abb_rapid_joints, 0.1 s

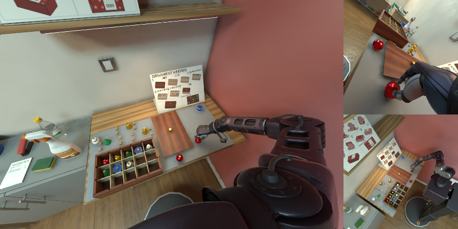R joints 43 72 -87 87 137 -28 -91, 389 -308 59, 4 6 -100, 50 87 7, 9, tips 13 24 105, 13 54 105, 5 36 62, -8 34 55, -18 33 50. Torso joints 828. Base. Head -20 50. Camera 123 -30 704, 60 -22 -77, -34 -94 0
MoveAbsJ [43.5,71.7,-87.0,86.7,136.7,-28.4,-90.7], vmax, fine, tool0;
g_MoveTo 9.0;
Set_thumb [12.6,23.8,104.8];
Set_index [12.9,54.4,105.1];
Set_middle [5.1,36.4,62.2];
Set_ring [-7.9,33.9,55.0];
Set_little [-18.1,33.1,49.8];
Set_torso [827.8];
Set_base [0.0,0.0,0.0];
Set_head [-20.0,50.1];

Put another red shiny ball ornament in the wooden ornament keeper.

MoveAbsJ [43.5,71.7,-87.1,86.8,136.6,-28.4,-90.6], vmax, fine, tool0;
Set_thumb [12.6,23.7,104.8];
Set_index [12.8,54.7,105.1];
Set_middle [4.8,36.1,62.1];
Set_ring [-7.9,34.2,54.3];
Set_little [-18.0,33.1,49.9];
Set_base [0.1,0.0,0.0];
